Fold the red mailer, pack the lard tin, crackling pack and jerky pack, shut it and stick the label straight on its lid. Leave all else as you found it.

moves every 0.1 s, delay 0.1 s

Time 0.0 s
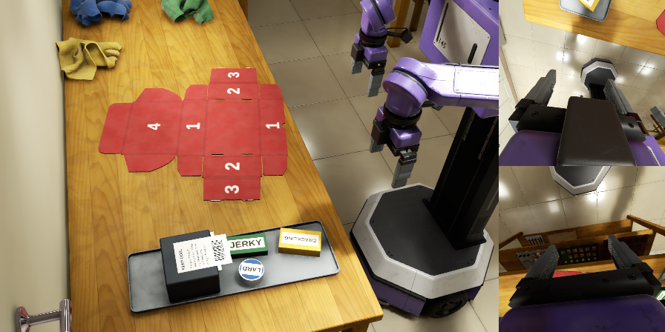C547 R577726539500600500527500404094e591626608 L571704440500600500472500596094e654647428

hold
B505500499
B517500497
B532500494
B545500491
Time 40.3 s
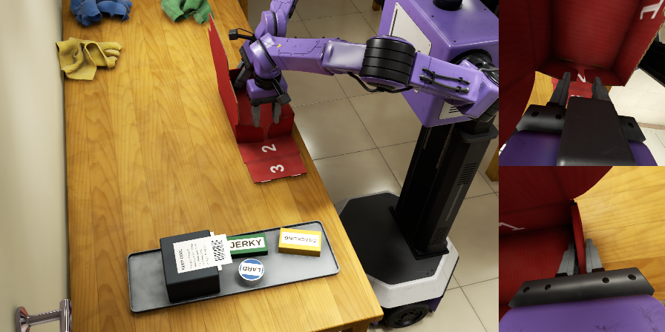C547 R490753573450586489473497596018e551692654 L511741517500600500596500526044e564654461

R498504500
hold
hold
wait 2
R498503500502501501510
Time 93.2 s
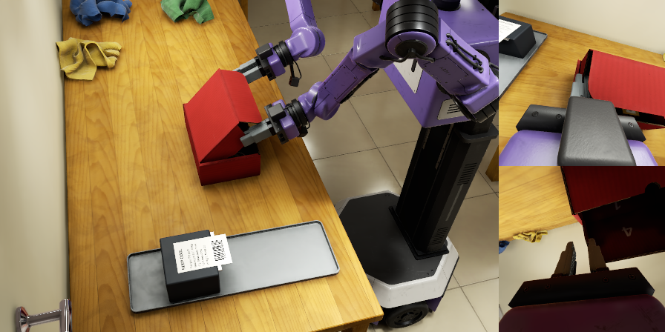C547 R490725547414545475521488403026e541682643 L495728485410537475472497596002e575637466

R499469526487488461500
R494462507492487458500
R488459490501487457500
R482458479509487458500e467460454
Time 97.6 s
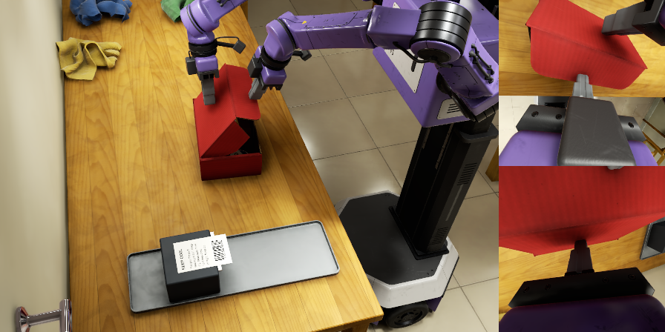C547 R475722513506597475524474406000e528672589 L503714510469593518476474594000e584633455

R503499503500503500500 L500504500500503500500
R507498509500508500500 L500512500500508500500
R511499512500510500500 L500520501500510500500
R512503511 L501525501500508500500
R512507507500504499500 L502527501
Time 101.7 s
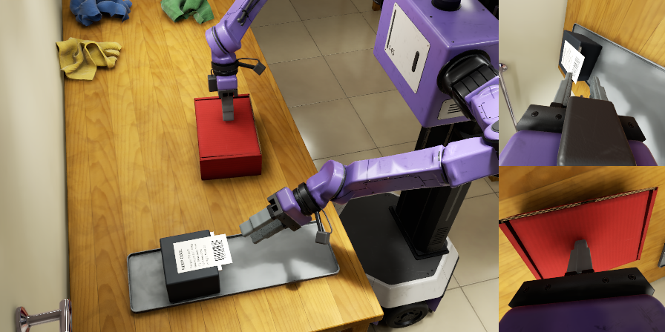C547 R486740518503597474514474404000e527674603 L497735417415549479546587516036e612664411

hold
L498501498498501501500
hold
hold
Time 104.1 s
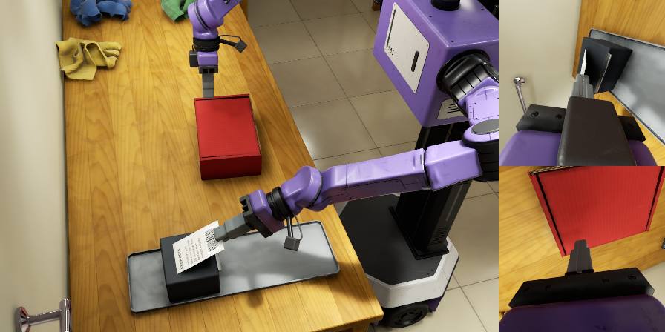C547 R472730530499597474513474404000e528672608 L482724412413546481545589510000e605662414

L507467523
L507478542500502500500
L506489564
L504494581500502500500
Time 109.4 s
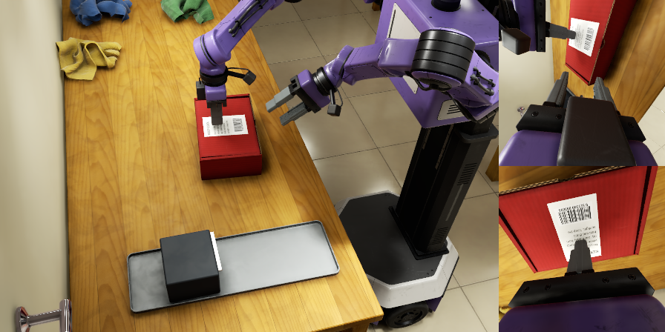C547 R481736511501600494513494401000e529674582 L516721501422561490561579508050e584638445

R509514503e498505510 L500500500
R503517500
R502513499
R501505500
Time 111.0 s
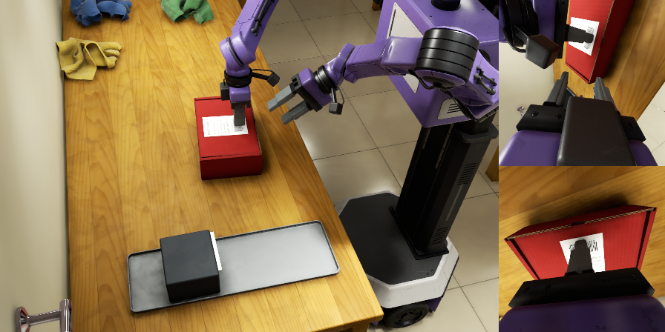C547 R493740514500600493513493401000e528669592 L516721501422562489561579508050e585638444

R502447517494500504540e507475536
R505442534491501507540e510475557
R508448556489501509500
R510457570489501509500
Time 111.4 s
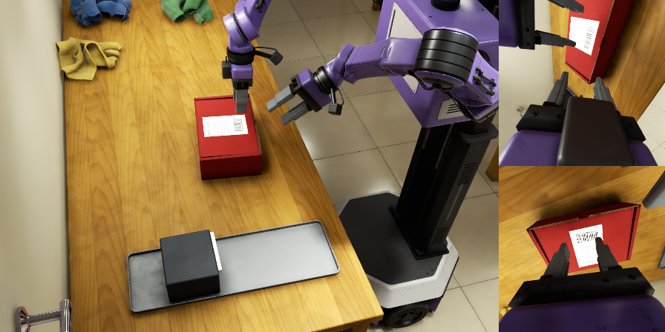C547 R494723522495599485513486402049e531661607 L516721501422562489561578509050e585638444

R508471558492501506500
R506484536495501503500
hold
hold
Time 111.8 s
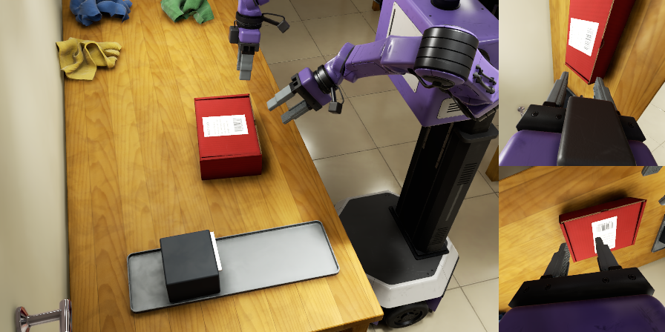C547 R496716537489597477513479403049e536659625 L516721502422562489561578508050e585638444

hold
hold
hold
hold
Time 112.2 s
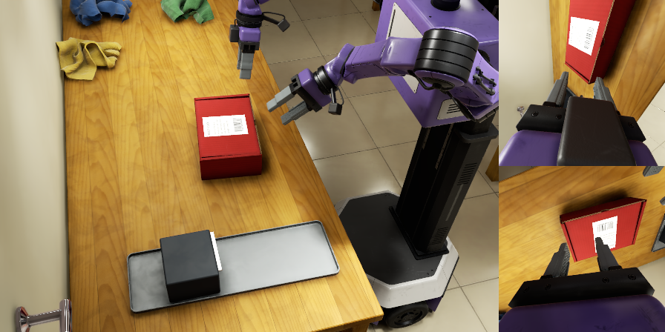C547 R496716537489597478513479403049e537659626 L516721501422562489561578508050e585638444

hold
R500500500 L500500500
hold
hold
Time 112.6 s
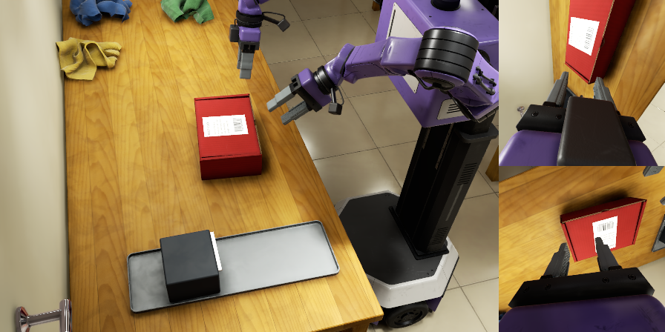C547 R496716537489597478513479403049e537659626 L516721501422562489561578509050e585638444

hold
hold
hold
hold
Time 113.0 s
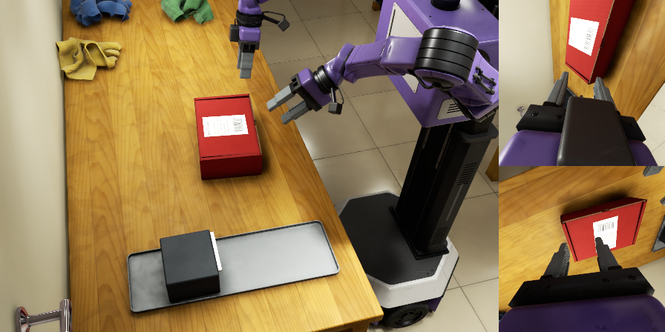C547 R496716537489597478513479403049e537659626 L516721501422562489561578508050e585638444

hold
hold
hold
hold
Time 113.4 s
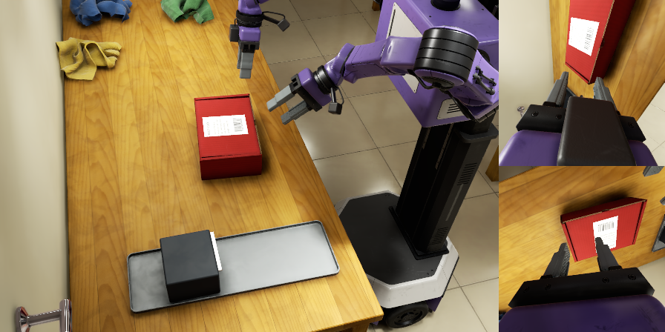C547 R496716537489597478513479403049e537659626 L516721502422562489561578508050e585638444

done
